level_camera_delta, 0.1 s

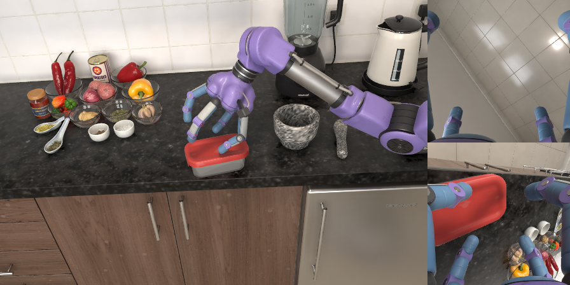R -67 638 852, -56 83 -9, -69 -40 60, 105, tips 0 -63 179, 61 0 179, 0 61 179, -62 0 179. L 35 401 9, -52 85 -7, 0 8 100, 195, tips 0 110 179, 110 0 179, 0 -110 179, -110 0 179. Camera 766, -4 62 78, 100 7 0

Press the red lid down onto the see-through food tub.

R523508505499500500499t500500500i501500500m500501500r500500500 L500500500500500500500
